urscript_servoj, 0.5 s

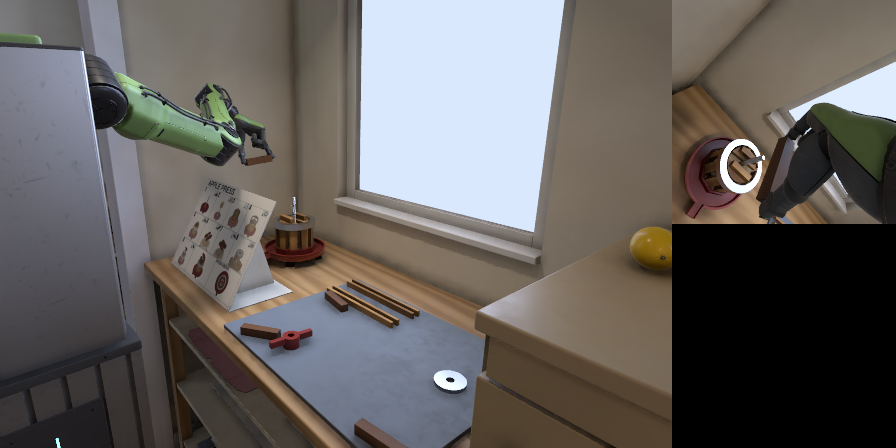R joints 36 60 71 -112 45, 378 -687 336, -37 -7 -93, -1 -100 8, 61, tips 15 -6 124, 15 97 126, 6 45 63, -11 43 55. Torso joints 788. Camera -825 39 529, 72 -63 -28, -66 -75 0
servoj([0.6302, 1.0470, 1.2366, -1.9506, 0.7788])
rq_move(92)
set_thumb([0.015, -0.006, 0.124])
set_index([0.015, 0.097, 0.126])
set_middle([0.006, 0.045, 0.063])
set_ring([-0.011, 0.043, 0.055])
set_torso([0.788])

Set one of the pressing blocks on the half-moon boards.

servoj([0.6376, 1.0280, 1.0530, -1.8014, 0.8021])
rq_move(132)
set_thumb([0.015, 0.010, 0.126])
set_index([0.015, 0.086, 0.129])
